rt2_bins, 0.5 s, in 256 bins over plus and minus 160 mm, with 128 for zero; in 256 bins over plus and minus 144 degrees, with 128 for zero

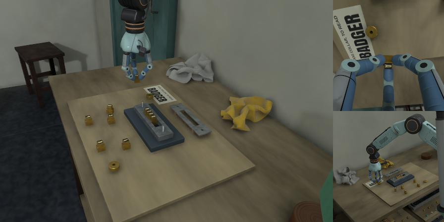R 464 363 85, 1 1 -100, -87 49 -1, 13, tips 0 -15 146, 12 8 146, -13 7 145. Base. Camera 298 -417 449, 29 79 -53, 95 -31 5

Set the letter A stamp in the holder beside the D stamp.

0 128 78 141 128 128 86 255 128 131 127 125 126 126 131 127 126 128 128 128
